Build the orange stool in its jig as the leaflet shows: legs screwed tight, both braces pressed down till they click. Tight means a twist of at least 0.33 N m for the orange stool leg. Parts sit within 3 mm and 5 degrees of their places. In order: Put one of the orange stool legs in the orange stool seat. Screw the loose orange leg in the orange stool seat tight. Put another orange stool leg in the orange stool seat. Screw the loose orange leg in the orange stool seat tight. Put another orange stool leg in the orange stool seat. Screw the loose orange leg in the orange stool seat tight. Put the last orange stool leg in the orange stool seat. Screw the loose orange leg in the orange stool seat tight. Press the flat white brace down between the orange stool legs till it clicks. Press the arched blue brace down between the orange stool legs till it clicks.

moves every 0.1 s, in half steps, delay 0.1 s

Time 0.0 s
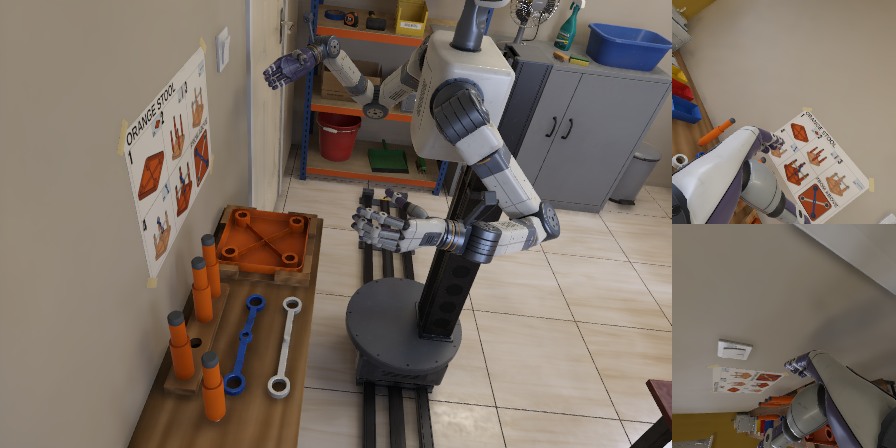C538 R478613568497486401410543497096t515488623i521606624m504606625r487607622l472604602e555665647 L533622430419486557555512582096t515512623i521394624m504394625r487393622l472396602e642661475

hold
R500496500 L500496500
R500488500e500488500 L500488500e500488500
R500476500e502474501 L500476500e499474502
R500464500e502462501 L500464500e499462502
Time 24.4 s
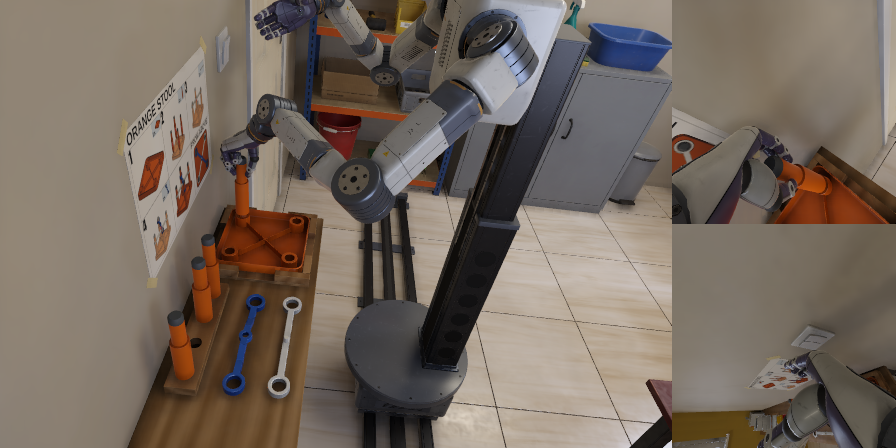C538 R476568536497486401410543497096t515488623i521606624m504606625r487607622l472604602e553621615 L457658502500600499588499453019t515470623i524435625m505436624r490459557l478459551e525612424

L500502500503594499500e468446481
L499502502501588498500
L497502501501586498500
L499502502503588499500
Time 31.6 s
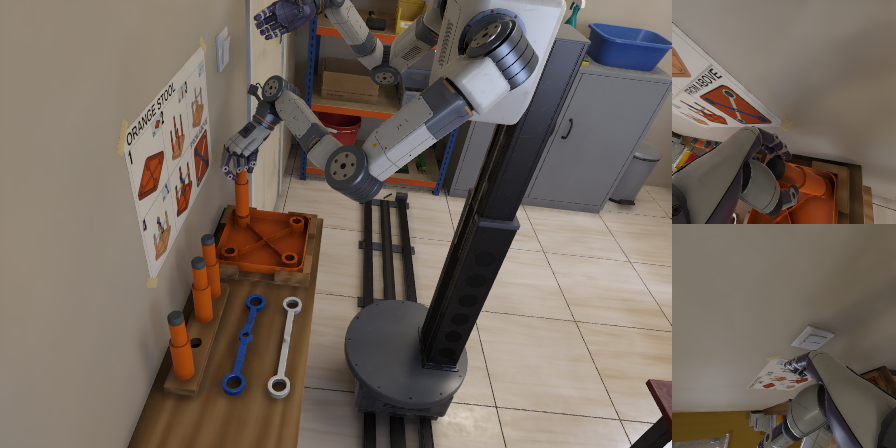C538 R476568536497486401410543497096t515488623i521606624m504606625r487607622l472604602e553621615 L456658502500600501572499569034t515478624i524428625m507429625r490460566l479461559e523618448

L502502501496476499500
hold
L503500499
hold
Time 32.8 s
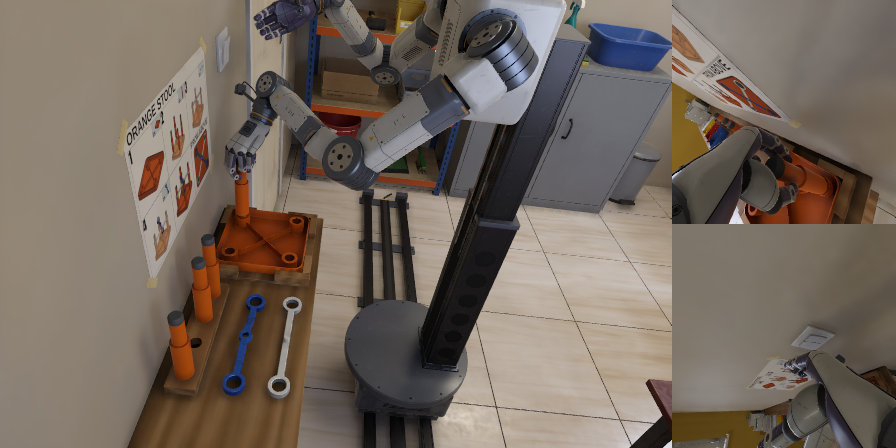C538 R476568536497486401410543497096t515488623i521606624m504606625r487607622l472604602e554621615 L456658502501600499559500580024t515475624i524435625m507436625r490460566l479461559e521618456

L500502500502604501500t503469489i498514495m499512494l501500497e510492389
L501502498503616499500m499513494r500500497l501499497
L499502497503618499500i498516494m500514494r500500497l501499498
L500502500500618500500t502475491i498515495m500513495l501499498e503458398
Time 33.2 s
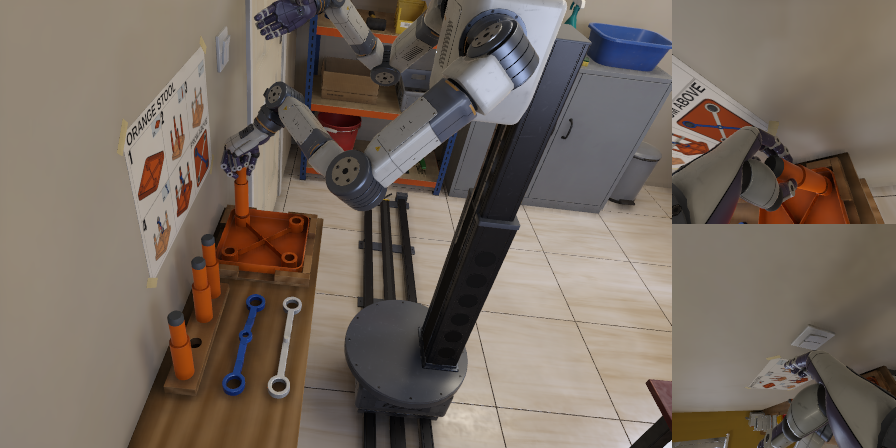C538 R476568536497486401410543497096t515488623i521606624m504606625r487607622l472604602e554621615 L456658502501600499598500518018t516469624i524436625m506437624r490460563l479460556e523616438

L500502500500612500500t501478492i498513496m500512496r500500497l500500498
L500502500503608499500t501480493i497512496m500511496l500500498
L502502501503602497500t501483494i497510497m500510496r500499497l500500498
L502502501503592499500t501484495m500509496l500499498e472442476
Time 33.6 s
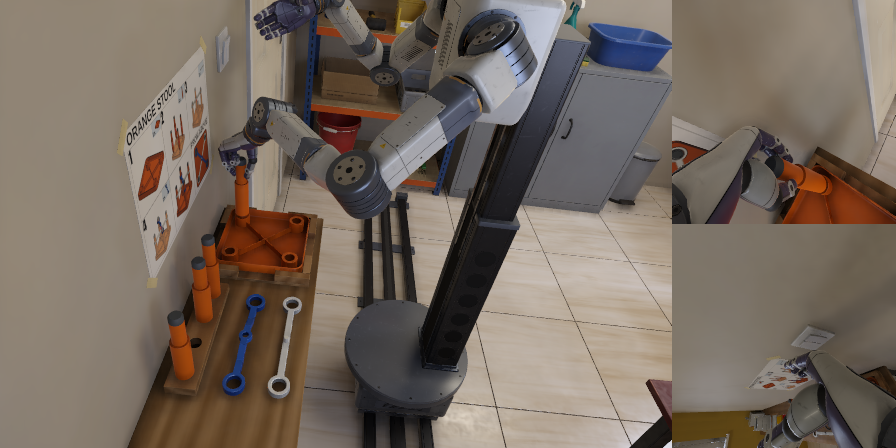C538 R476568536497486401410543497096t515488623i521606624m504606625r487607622l472604602e553621615 L456658502500600499582499443018t515470624i524436625m506437625r490460559l479460554e522607421

L498502499503588499500t501485496i499509498m499508497r500499498l500499498
L498502499501582498500r500499498
L498502499501582498500l500499499
L500502500501582498500t500485496i498508498m500506498r499499499
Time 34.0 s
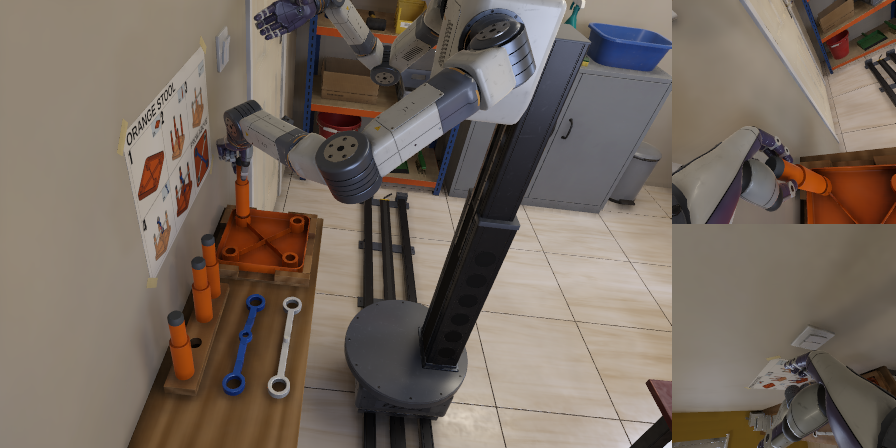C538 R476568536497486401410543497096t515488623i521606624m504606625r487607622l472604602e554621615 L456658502500600499534499406019t515471624i524436625m505437624r490458557l478459552e517597419

L499502502503558499500t500486496r499499499
L499502502502526501500t500487496
Lt499487496m501505498
Li499507497
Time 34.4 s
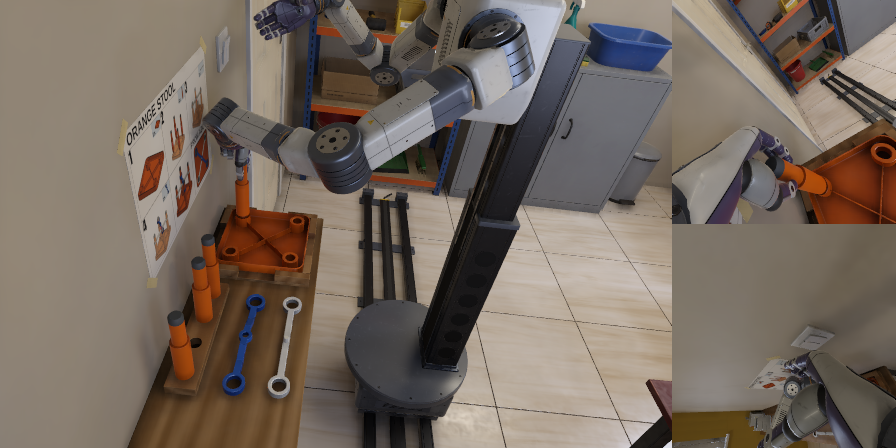C538 R476568536497486401410543497096t515488623i521606624m504606625r487607622l472604602e554621615 L456658502500600500502500400019t516471624i523436625m505438625r490457556l478458551e513597425

Lt499489497i499506498m500504499
Lt499491498i500505499m500503499
Lt499492498
L500502500500498500500t500496499i500502499m500501499
L500502500500494500500t500501500i499499500m500499500
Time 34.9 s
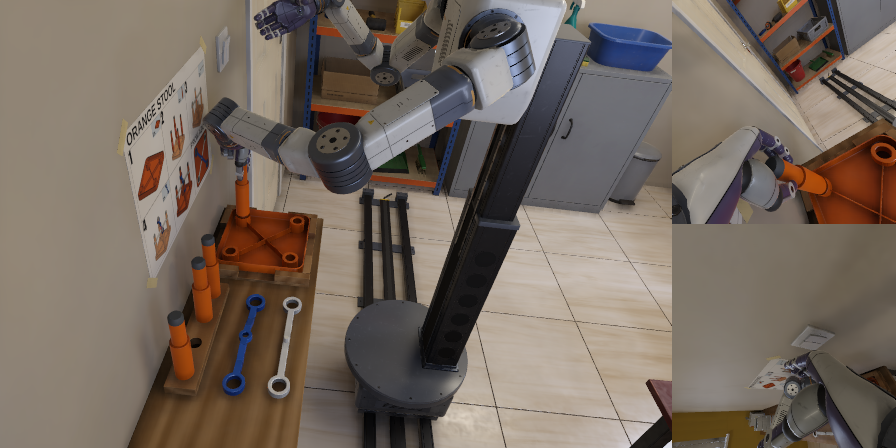C538 R476568536497486401410543497096t515488623i521606624m504606625r487607622l472604602e554621615 L456658502500600500502500400020t515472624i524436625m506437625r490457556l478458551e513597425

L501502498500470500500t500502500i499497500m500497500
L501502498498440499500t500504500i499495500m500495500
L501502498498422499500t500505500i500494500m500493500r500500503l501502502
L500498500500418500500i500495500r500501504l500501503e524512472
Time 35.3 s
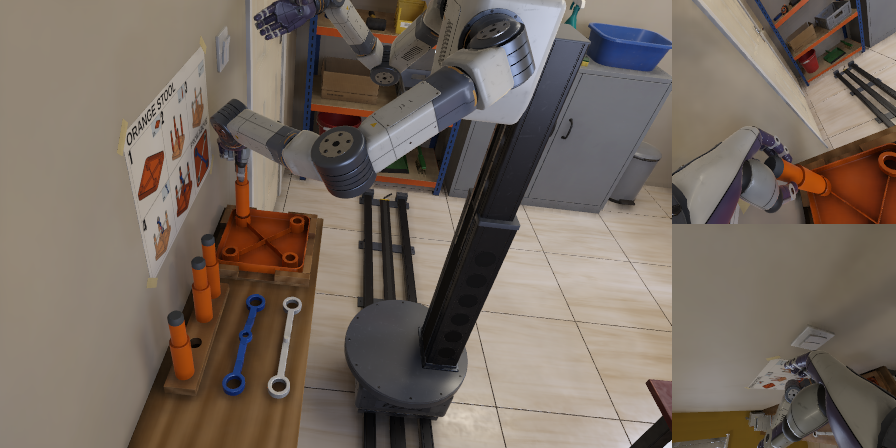C538 R476568536497486401410543497096t515488623i521606624m504606625r487607622l472604602e554621615 L456659502501600499523499403025t515474624i523433625m506434625r490457556l478458551e515597421

L501498503502420501500i500498500r500502507l501502506
L499498502501418503500
L499500502499410502500r500499503l500500503
L499500502499402502500r500500502l500500502
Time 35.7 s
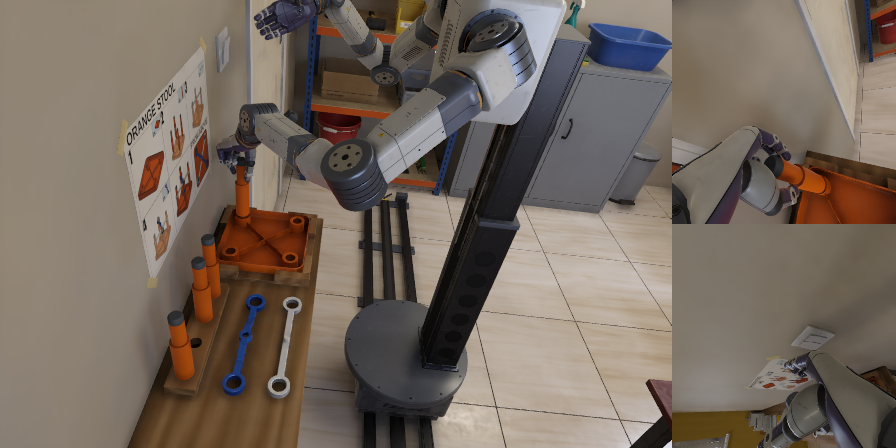C538 R476568536497486401410543497096t515488623i521606624m504606625r487607622l472604602e553621615 L456659502501600499572499431034t515478624i523429625m506429625r490459563l479461557e520601418

L500498500499394502500r500500502l500500502
L498498499500386500500e500550580
L499500502498382499500
L499500502496384499500r500501501
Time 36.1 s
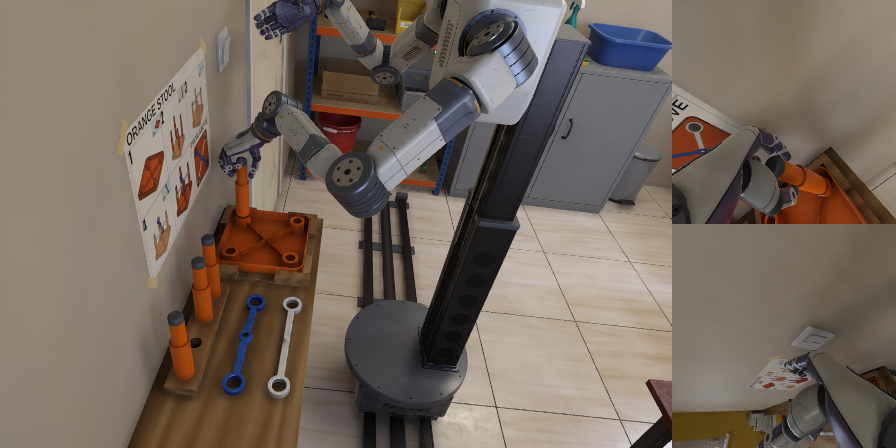C538 R476568536497486401410543497096t515488623i521606624m504606625r487607622l472604602e553621615 L456658502500600501600500498034t515478624i523429625m506429625r490459565l478461559e522612428

L501500503496382499500e489522621
L502500501498386499500
L504500501498420499500
L504502499496464499500
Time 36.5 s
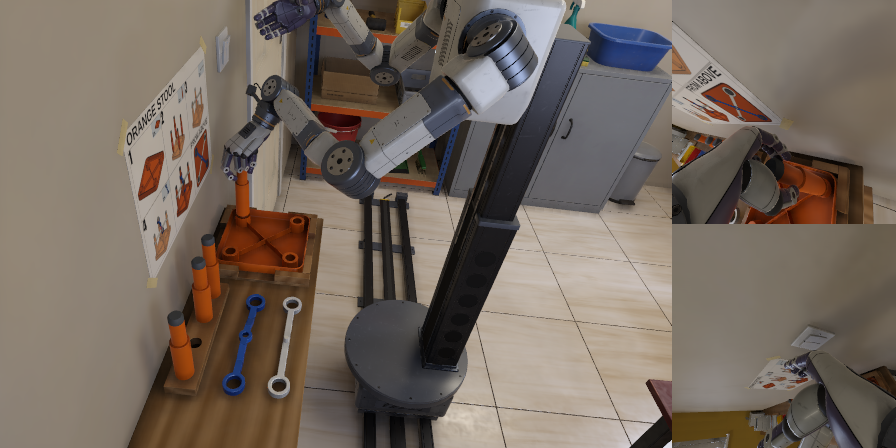C538 R476568536497486401410543497096t515488623i521606624m504606625r487607622l472604602e553621615 L456658502500600501576499565034t515478624i523429625m506429625r490460566l478460559e520617451

hold
L501500498
hold
Lt500495500i500505500m500504500
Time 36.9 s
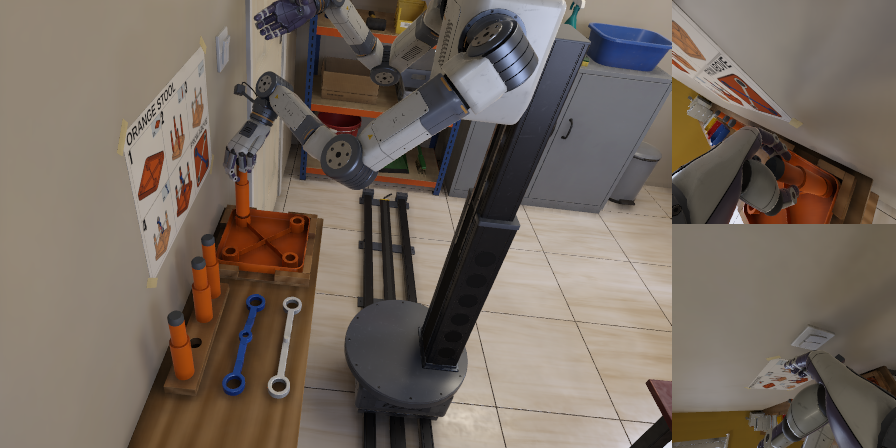C538 R476568536497486401410543497096t515488623i521606624m504606625r487607622l472604602e553621615 L456658502500600500557500582034t515478624i523429625m506429625r490460566l478460559e520617456

L501500503500502500500
Li500505500
L501500498500502500500t500496500i500505500m500504500
L501500498501502498500t500496500
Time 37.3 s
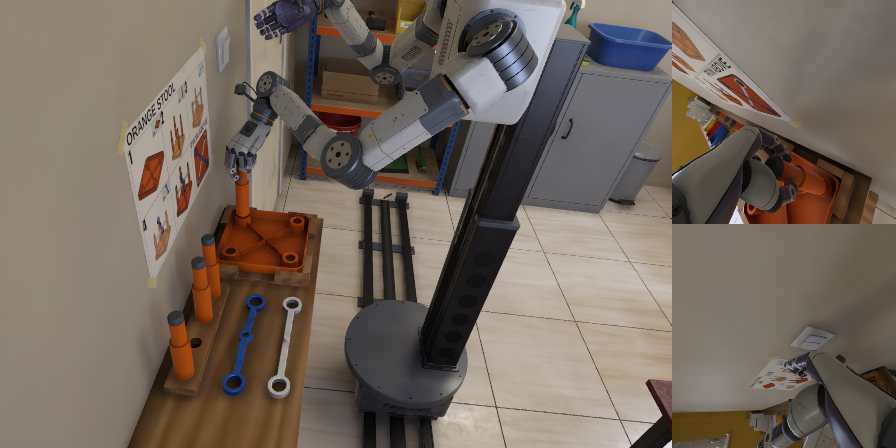C538 R476568536497486401410543497096t515488623i521606624m504606625r487607622l472604602e553621615 L456658502500600499558501581025t515474624i523434625m506432625r490460566l478460559e520617456

L500502500501504498500t500501500i500501500m500504501
L500502500500520500500t500496499i500503499m501500500
L500502500500560500500t502484495i499508497m500505497r500500498l501500498e504498434
L501502498500598500500t502478493i499511496m500507496r500500497
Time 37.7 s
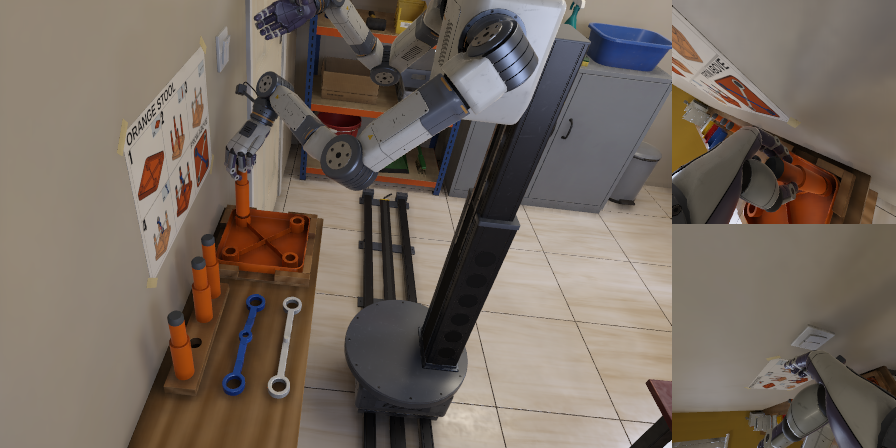C538 R476568536497486401410543497096t515488623i521606624m504606625r487607622l472604602e553621615 L456658502500600500563500578023t515473624i523435626m506436625r490460566l478460559e520617454

L499500497500614500500t502481494i499510497l501500497
L499500497503618499500t501480494i498511497m500508497r500500497e508468384
L500500500503616499500t501477492i498513496m499509496r500500497l501500498
L500500500503612499500l500500498
